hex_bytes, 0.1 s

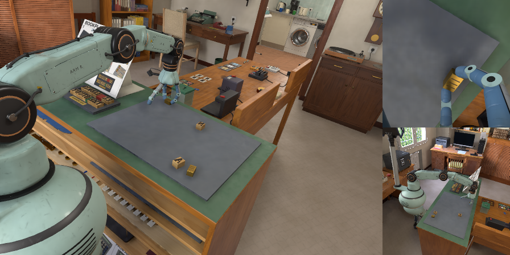R -41 521 1091, 0 100 0, 63 0 77, 93, tips 0 -111 126, 23 12 147, -23 13 148. Base. Camera 1412, 7 51 85, 99 -14 0

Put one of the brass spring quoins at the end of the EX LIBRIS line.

80D7F378480080080072B800800800800800800800800800800800800
